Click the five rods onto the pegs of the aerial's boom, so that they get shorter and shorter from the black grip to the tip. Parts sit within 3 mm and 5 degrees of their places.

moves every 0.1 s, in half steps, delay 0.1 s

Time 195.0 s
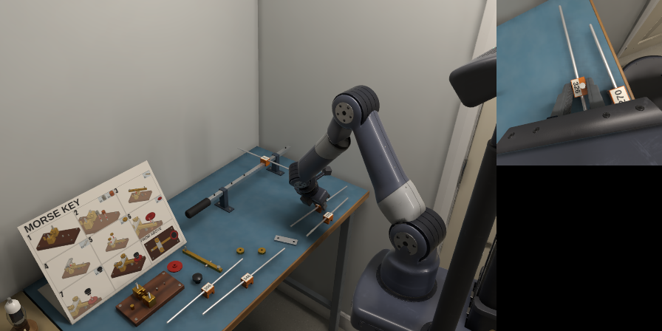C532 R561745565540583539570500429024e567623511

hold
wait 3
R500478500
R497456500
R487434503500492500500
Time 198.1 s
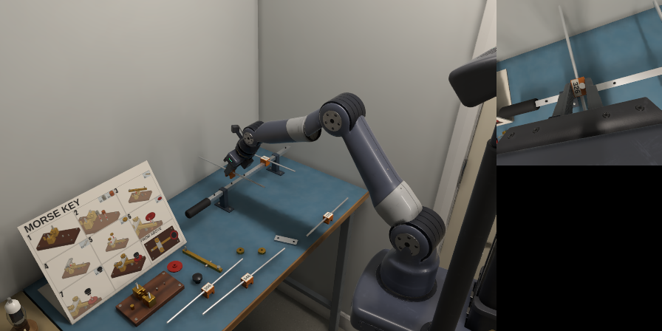C532 R479718581459584536566500575023e559628511

hold
R506506495
R508514491
R507516492
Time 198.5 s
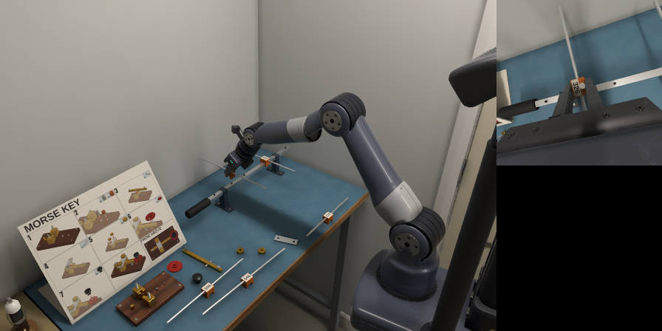C532 R479719581458583536566500576023e560628511

R504514495
R504516495
R503516498
R502514499
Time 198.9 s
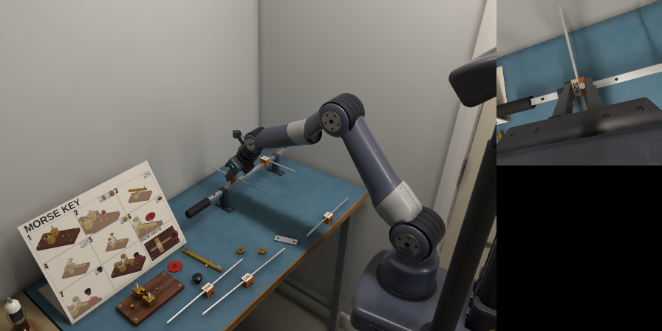C532 R480723580458583536566500575023e559629511

R503512500
R502512499
R502512499
R502510499
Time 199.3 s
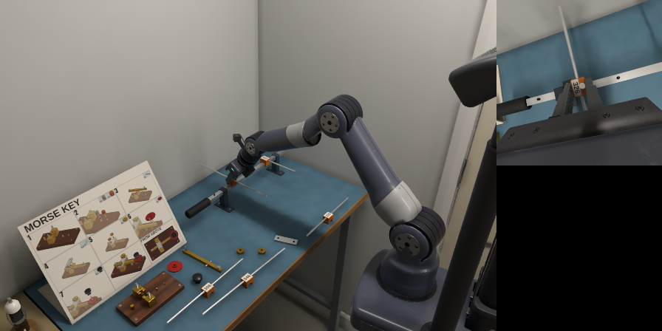C532 R480726580458583536566500575023e558630512

R502510499
hold
hold
R502510499
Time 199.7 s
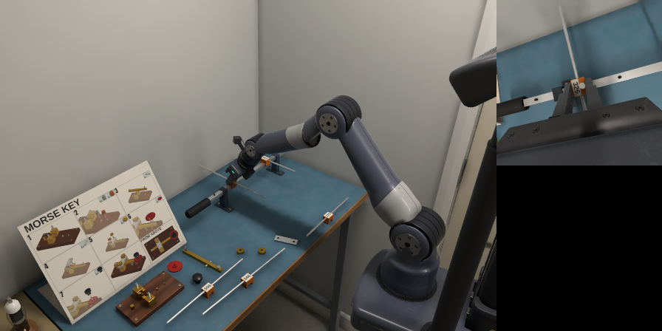C532 R480728580458583537566500575023e557631513

R502516499
R502526499
R502532499
R502532499
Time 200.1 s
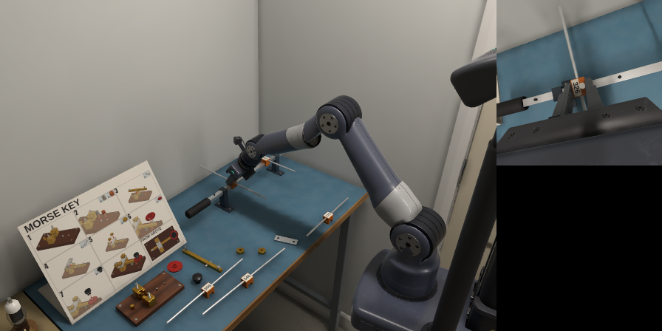C532 R480728580457582537566500575023e557631513

hold
R502522499
R502512499
R502504499
